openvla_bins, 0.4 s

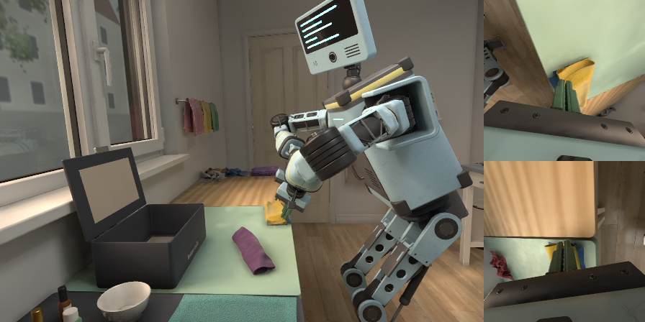R 163 167 1305, -41 86 31, 91 42 4, 2. L 160 201 1073, -20 77 61, -82 -47 32, 2. Base. Camera 389, -5 -99 -14

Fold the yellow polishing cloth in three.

128 129 123 128 128 128 0 126 129 121 128 128 130 6 128 128 128
